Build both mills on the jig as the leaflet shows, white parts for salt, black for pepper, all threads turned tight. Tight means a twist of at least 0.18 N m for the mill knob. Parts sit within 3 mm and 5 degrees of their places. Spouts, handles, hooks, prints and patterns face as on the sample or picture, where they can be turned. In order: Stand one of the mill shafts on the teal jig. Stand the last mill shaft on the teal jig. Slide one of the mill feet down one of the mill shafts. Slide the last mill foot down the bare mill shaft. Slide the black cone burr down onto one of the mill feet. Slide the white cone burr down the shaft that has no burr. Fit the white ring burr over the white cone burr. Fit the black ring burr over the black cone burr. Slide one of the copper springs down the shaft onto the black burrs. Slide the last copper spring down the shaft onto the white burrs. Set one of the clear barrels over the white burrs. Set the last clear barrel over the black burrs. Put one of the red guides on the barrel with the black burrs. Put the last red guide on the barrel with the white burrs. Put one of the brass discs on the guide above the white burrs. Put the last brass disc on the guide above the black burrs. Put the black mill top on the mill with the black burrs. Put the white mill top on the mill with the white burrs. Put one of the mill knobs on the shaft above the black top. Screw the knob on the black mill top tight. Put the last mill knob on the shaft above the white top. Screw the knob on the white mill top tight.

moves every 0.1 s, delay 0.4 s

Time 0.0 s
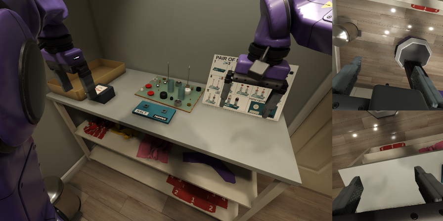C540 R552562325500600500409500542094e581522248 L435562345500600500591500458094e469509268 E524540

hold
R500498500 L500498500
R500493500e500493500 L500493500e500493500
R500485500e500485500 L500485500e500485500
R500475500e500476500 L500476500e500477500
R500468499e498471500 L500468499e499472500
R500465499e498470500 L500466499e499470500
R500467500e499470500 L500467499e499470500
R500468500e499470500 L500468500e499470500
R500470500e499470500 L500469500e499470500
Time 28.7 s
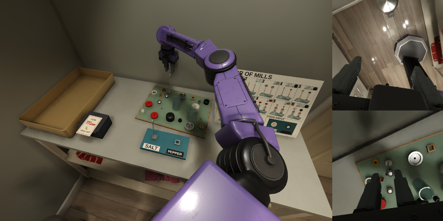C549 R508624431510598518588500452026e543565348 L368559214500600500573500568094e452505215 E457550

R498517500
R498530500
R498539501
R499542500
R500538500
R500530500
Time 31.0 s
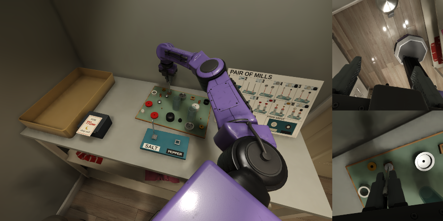C549 R507641431510598518588500452009e540571348 L368559214500600500573500568094e452505215 E457550

hold
hold
hold
hold
R499499490500503500500
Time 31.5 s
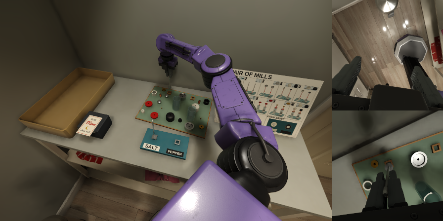C549 R507631431510598518588500452009e542568348 L368559214500600500573500568094e452505215 E457550

R497498479500507500500
R493497465500512500500
R489496455500517500500
R484494449500521500500
R481494446499524500500
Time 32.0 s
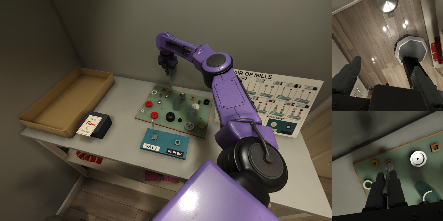C549 R507630430510598518587500451009e542568348 L368559214500600500573500568094e452505215 E457550

R479493446499525500500
R479494447499526500500e506488497
R481494449499526500500e504489497
R483495449499526500500e503490497
R487495449499526500500
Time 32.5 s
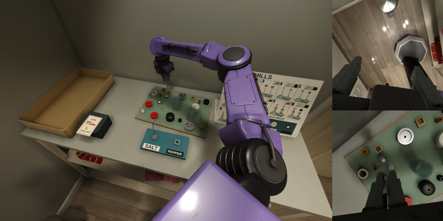C549 R501628412514598515571500430009e553560347 L368559214500600500573500568094e452505215 E457550

R490496448499526499500
R494497448500526499500
R497498448500526499500
R501499448500526500500
R506500448499526500500e516492494
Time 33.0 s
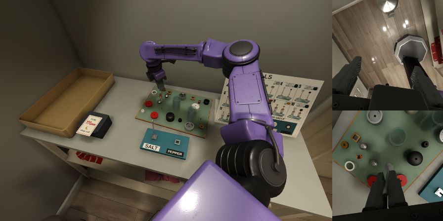C549 R495626395518598510547500412009e555557345 L368559214500600500573500568094e452505215 E457550

R510501448499526500500e520496494
R514501448499526500500
R518501448499526500500
R521501448499526500500
R524502447499526499500
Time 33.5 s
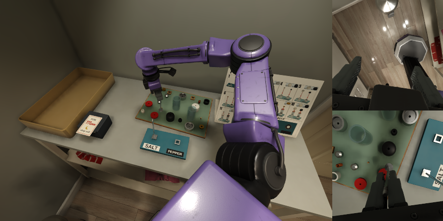C549 R495626375520598504515501401009e558552343 L368559214500600500573500568094e452505215 E457550

R526504447499525499500e534511489
R526508450499523499500
R523512456499520500500
R517516467499515500500
R511518479499510500500
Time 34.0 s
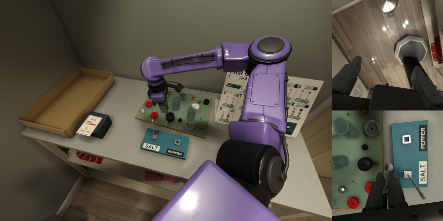C549 R503627354520598496478501402009e571552339 L368559214500600500573500568094e452505215 E457550

R505515489
hold
hold
hold
hold
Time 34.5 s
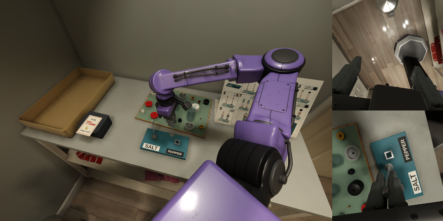C549 R509632341519598491460500409009e579559337 L368559214500600500573500568094e452505215 E457550

R504501497502500497500
R508504494504500495500
R512506491505501492500
R513508489506501491500
R510508490505501491500
R506508491505500492500
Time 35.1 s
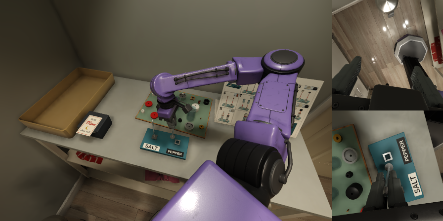C549 R509634341520598492459501409009e579559337 L368559214500600500573500568094e452505215 E457550

R502507494504500494500
R499506496503500495500
hold
R499502499
hold
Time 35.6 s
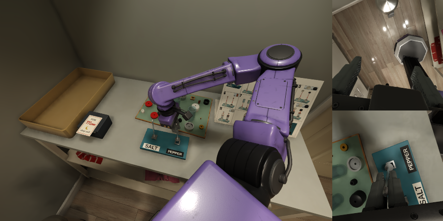C549 R513637337530595498459512410009e574554338 L368559214500600500573500568094e452505215 E457550

hold
hold
R499501500
R499503499500501500500
R498504499
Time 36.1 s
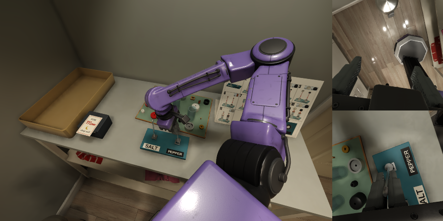C549 R513638336534594500459515410009e571553339 L368559214500600500573500568094e452505215 E457550

R498504498
R497503499
R497502498
R497501498
R496500498
R497501498e497503502
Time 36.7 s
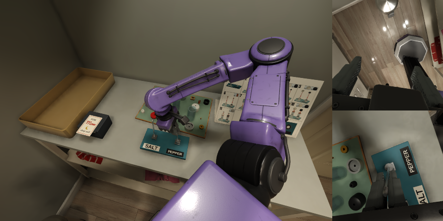C549 R512639336534594500458515410009e570552340 L368559214500600500573500568094e452505215 E457550

R499502499e499503501
R501503501499500501500e504506500
R503502502498500503500e512508497
R504501503498500504500e518512496
R506501503497500505500
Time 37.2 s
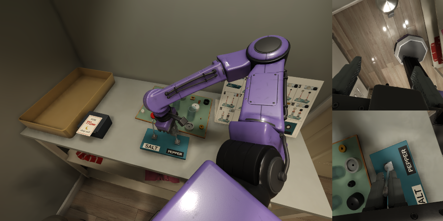C549 R511640335534594500459515410009e568552340 L368559214500600500573500568094e452505215 E457550

R506501503497500505500
R506501503497500506500
R506501503497500506500
R505501502497500506500
R505501502496500506500
